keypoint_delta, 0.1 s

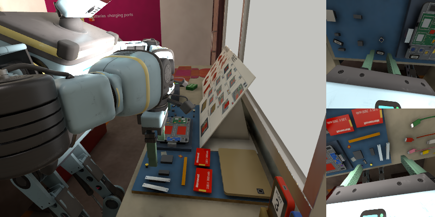R -29 327 480, 0 100 0, -16 0 -99, 110. L 2 414 925, 0 100 0, -30 0 -96, 35. Base. Camera 460, -2 40 92, 100 4 0

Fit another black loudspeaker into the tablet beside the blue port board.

R500500500 L500508501 B500500500
